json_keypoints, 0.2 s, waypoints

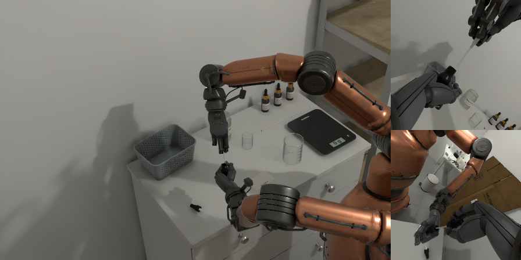R 530 -110 1131, -2 1 -100, -23 97 2, 12, tips 12 27 104, 20 52 105, 5 52 105, -8 36 47. L 512 -153 1019, -17 -99 -1, -99 17 0, 0, tips 21 -54 89, 17 -34 56, 2 -30 52, -8 -29 47. Camera 318 1041 2218, 19 -73 -66, -98 -21 -5
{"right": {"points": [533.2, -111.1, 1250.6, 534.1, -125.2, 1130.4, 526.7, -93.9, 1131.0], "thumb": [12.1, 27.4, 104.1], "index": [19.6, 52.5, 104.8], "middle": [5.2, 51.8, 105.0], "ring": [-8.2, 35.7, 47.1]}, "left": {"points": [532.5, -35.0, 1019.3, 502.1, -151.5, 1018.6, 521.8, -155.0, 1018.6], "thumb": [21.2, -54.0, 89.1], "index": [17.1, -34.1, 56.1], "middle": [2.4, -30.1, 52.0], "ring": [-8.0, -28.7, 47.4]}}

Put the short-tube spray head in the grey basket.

{"right": {"points": [541.9, -122.6, 1258.7, 549.3, -138.3, 1139.5, 550.2, -117.8, 1138.6], "thumb": [14.1, 43.1, 99.2], "index": [18.1, 44.6, 103.1], "middle": [5.1, 44.7, 102.1], "ring": [-8.2, 35.8, 47.0]}, "left": {"points": [532.5, -35.0, 1019.5, 502.4, -151.6, 1018.5, 522.1, -155.0, 1018.6], "thumb": [23.1, -69.6, 74.7], "index": [16.8, -35.5, 48.7], "middle": [2.1, -34.4, 48.3], "ring": [-8.2, -32.2, 43.6]}}
